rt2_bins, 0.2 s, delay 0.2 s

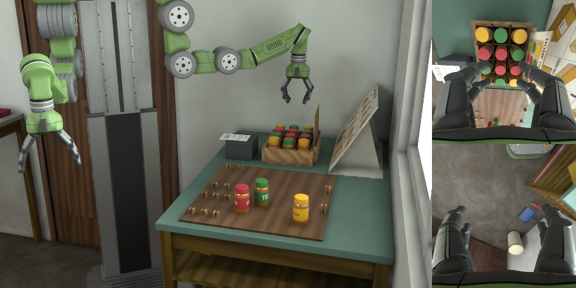R 462 -259 1021, 0 0 -100, 0 100 0, 126, tips 18 -74 147, 18 74 147, -18 74 147, -18 -74 147. L 84 679 1025, -2 0 -100, 54 84 -1, 49, tips 18 32 147, 18 -33 147, -18 -33 146, -18 33 146. Base. Camera 1774 -181 1502, -90 28 -33, 30 95 -2

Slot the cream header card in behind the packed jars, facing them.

1 128 128 128 128 128 128 0 128 128 128 128 128 128 128 128 128 128 128 128 128 128 128 128 128 128 155 128 128 128 128 128 128 128 128 128 128 128 128 128 128 128
